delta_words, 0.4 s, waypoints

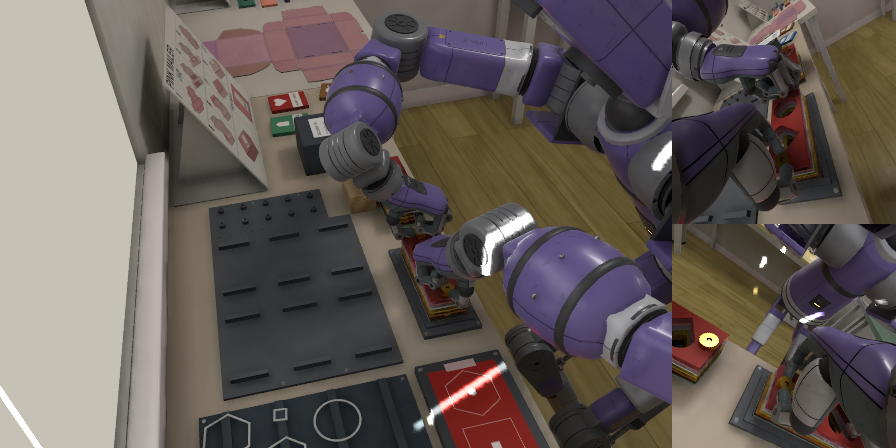R 94 668 770, 2 100 0, 99 -2 14, 6, tips 17 32 106, 18 62 108, 6 43 66, -10 41 58. L 117 668 640, -1 100 1, 48 2 -87, 6, tips 19 -31 106, 18 -61 108, 7 -44 66, -10 -41 58. Base. Camera 717, -4 63 77, 100 7 0

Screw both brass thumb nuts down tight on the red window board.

R left 2 down 1 cw 24 close 6t503516491i503484491m500501496r500501498 L down 1 away 1 cw 24 close 6t500483492i504517490m500499496r500499498 B500500500
